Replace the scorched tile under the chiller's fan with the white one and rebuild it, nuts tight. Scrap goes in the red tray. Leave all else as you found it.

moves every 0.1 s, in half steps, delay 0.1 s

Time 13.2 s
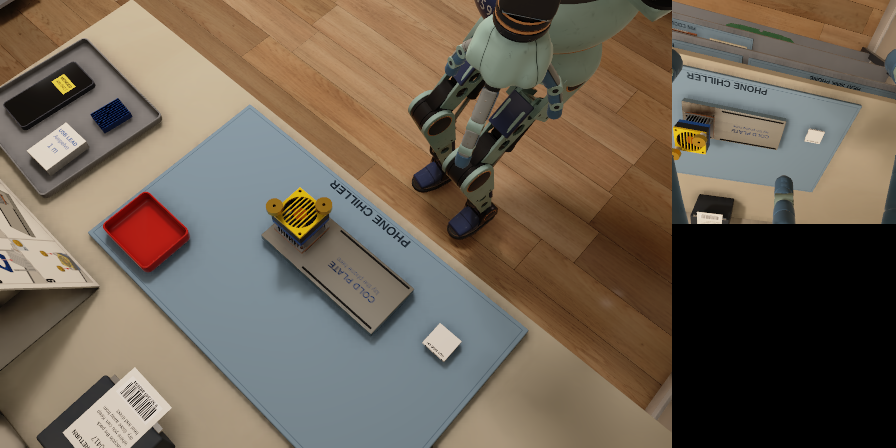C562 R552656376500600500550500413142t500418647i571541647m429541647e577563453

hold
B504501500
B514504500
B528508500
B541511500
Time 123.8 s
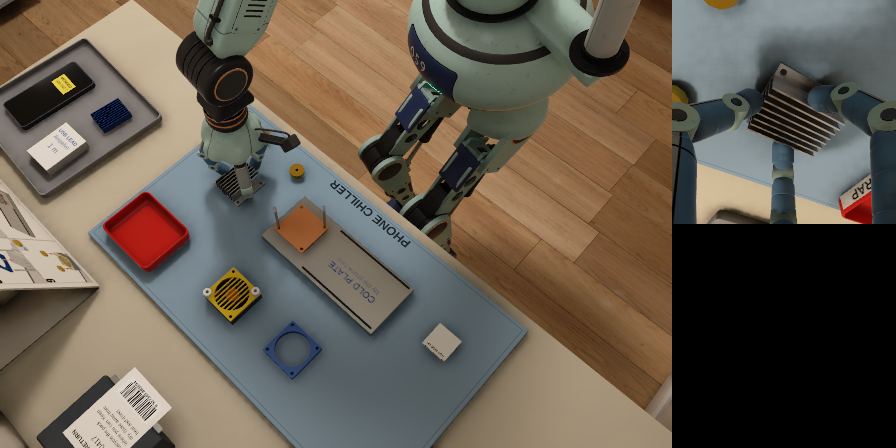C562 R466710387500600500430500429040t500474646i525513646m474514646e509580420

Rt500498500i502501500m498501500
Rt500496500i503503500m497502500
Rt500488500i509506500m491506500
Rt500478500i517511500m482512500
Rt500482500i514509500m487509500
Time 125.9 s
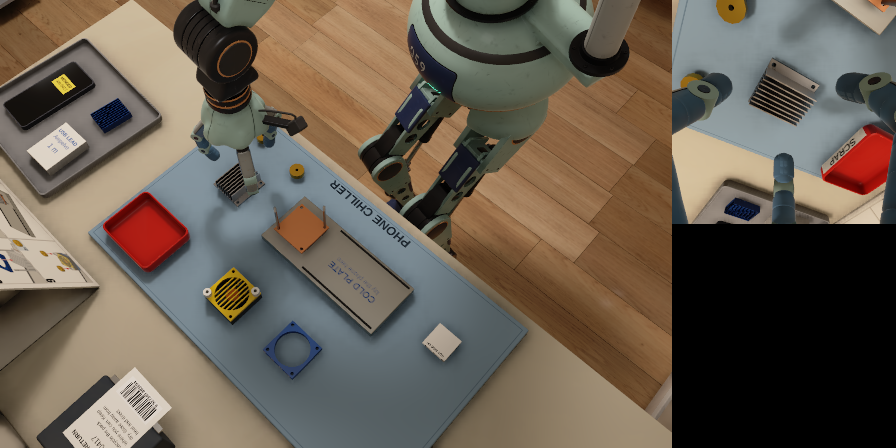C562 R471691381500600500430500429082t500451646i542525647m458524646e521569424

R559474440
R561492438
R559498442
R548500454
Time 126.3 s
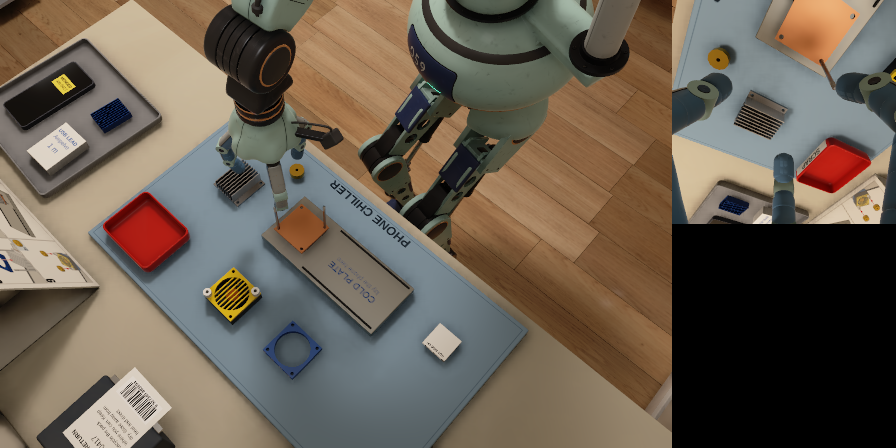C562 R484686368500600500430500429082t500451646i542525647m458524646e527568420

R534500467
R521500478
hold
hold
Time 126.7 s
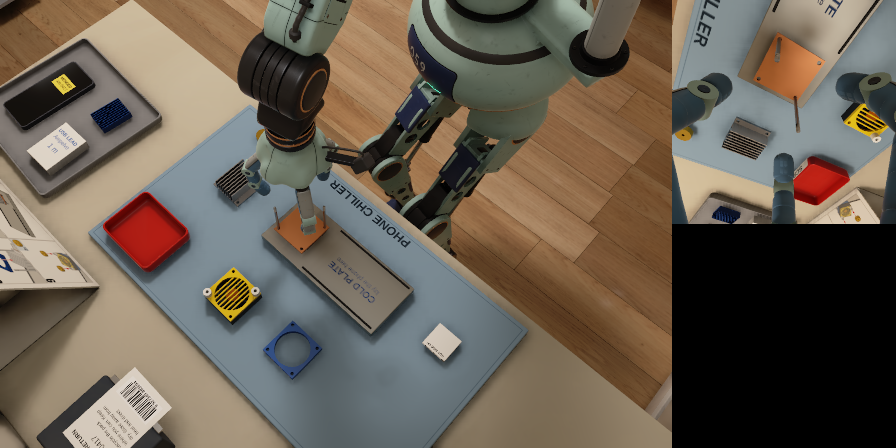C562 R491686362500600500430500429082t500451646i542525647m458524646e529569418

hold
hold
R500522500
R502546500
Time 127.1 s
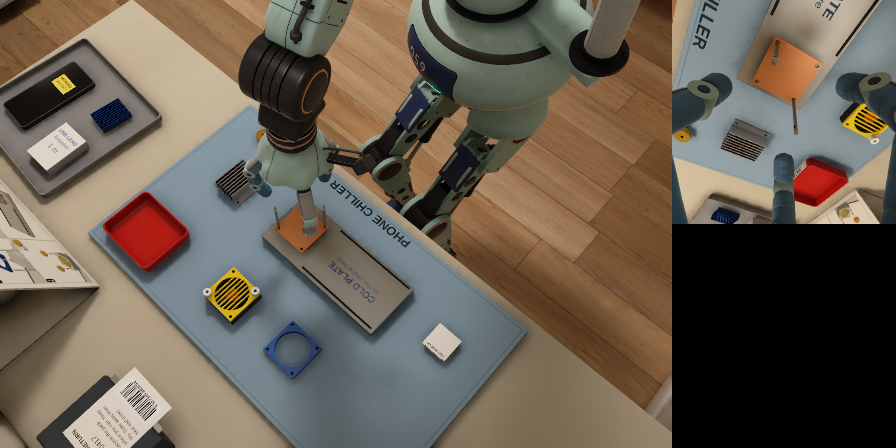C562 R491686362500600500430500429082t500451646i542525647m458524646e528569417

R500564500
R500574502
R500568502
R502552500
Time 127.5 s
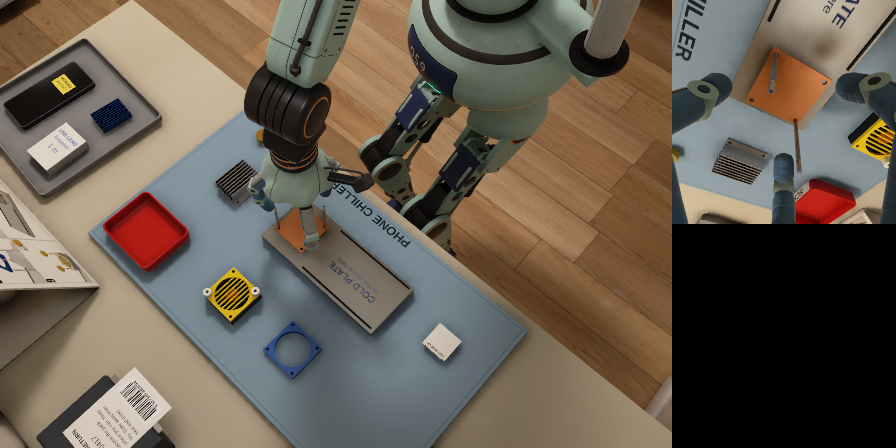C562 R491701362500600501430501429082t500451646i542525647m458524646e524576411

R502536498
R500524500
R500512500
R500504500
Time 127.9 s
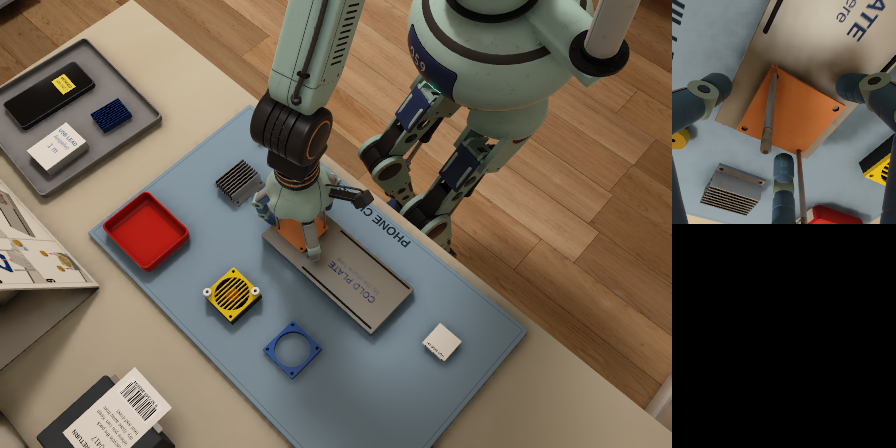C562 R491708362500600500430500429082t500451646i542525647m458524646e522579408

hold
hold
Rt500505500i496497500m505498500
hold
Rt500505500i496497500m504498500
